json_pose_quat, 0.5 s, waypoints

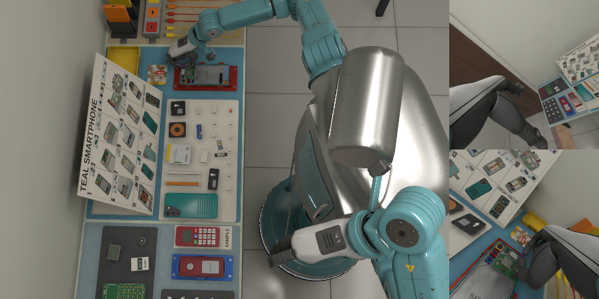R 387 -530 860, 3 12 -99, 96 -27 0, 2, tips 18 34 106, 18 57 108, 7 44 64. L 256 198 1483, 0 0 -100, -100 0 0, 96, tips 15 12 123, 21 -106 124, 4 -106 125. Base. Camera 387 268 2296, -4 -32 -95, -97 24 -4
{"right": {"position": [0.387, -0.530, 0.860], "rotation": [0.039, -0.795, -0.604, -0.047], "gripper": 0.002, "thumb": [0.018, 0.034, 0.106], "index": [0.018, 0.057, 0.108], "middle": [0.007, 0.044, 0.064]}, "left": {"position": [0.256, 0.198, 1.483], "rotation": [0.001, 0.707, -0.707, 0.000], "gripper": 0.096, "thumb": [0.015, 0.012, 0.123], "index": [0.021, -0.106, 0.124], "middle": [0.004, -0.106, 0.125]}, "base": [0.000, 0.000, 0.000]}

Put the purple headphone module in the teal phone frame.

{"right": {"position": [0.387, -0.532, 0.857], "rotation": [0.037, -0.795, -0.604, -0.046], "gripper": 0.000, "thumb": [0.018, 0.039, 0.103], "index": [0.019, 0.054, 0.106]}}
